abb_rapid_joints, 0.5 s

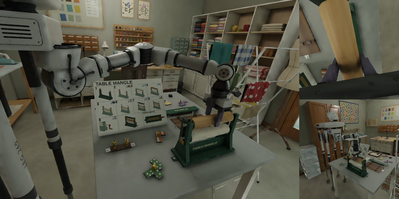R joints -30 102 98 84 77 83 -53, 813 -111 175, 0 0 -100, 3 -100 0, 47. Torso joints 684. Base. Camera 341 -529 500, 34 86 -39, 94 -34 6
MoveAbsJ [-30.3,102.0,98.4,83.6,77.1,83.0,-53.1], vmax, fine, tool0;
g_MoveTo 47.4;
Set_torso [683.7];
Set_base [0.0,0.0,0.0];

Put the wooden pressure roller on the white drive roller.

MoveAbsJ [-30.3,100.7,99.6,83.9,78.3,81.7,-53.4], vmax, fine, tool0;
g_MoveTo 37.6;
Set_base [0.0,-0.1,0.0];
